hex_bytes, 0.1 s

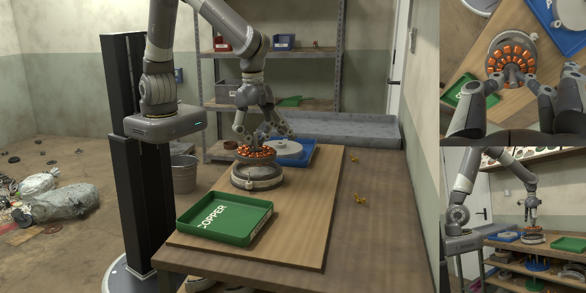R 91 375 1114, 3 100 1, 94 -3 34, 8, tips 0 -17 175, 30 106 171, 0 14 178, -30 108 170. Base. Camera 523, -2 33 94, 100 5 0

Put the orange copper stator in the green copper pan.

78A7997FC800800800FFF800800800800800800800800800800800800800800800
